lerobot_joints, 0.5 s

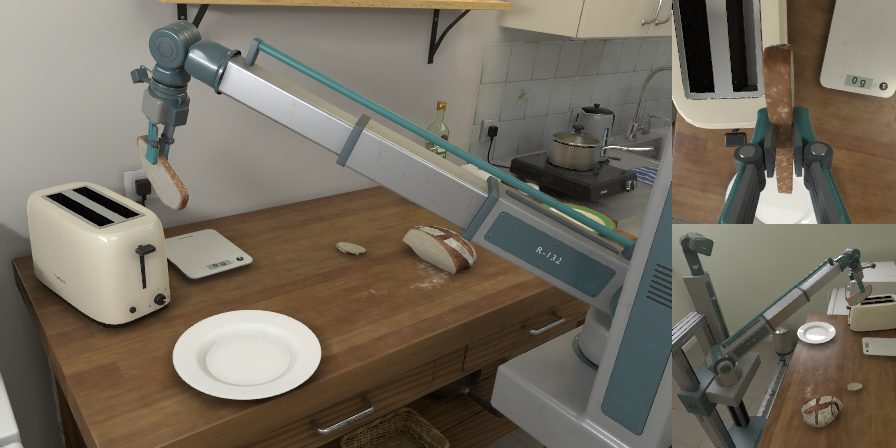R joints -43 112 228 220 -9 -95 25, 740 589 324, 31 9 -95, 26 -97 0, 10. Torso joints 607. Base. Camera -345 967 684, 73 -55 -40, -58 -81 6
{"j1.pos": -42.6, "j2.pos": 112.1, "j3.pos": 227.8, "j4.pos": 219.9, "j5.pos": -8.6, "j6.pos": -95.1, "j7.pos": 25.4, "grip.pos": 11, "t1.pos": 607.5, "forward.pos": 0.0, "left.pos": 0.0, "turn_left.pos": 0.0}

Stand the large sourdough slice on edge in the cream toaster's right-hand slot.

{"j1.pos": -41.4, "j2.pos": 109.5, "j3.pos": 278.8, "j4.pos": 271.1, "j5.pos": -5.1, "j6.pos": -92.9, "j7.pos": 23.7, "grip.pos": 10, "t1.pos": 607.5, "forward.pos": 0.0, "left.pos": -0.1, "turn_left.pos": 0.0}
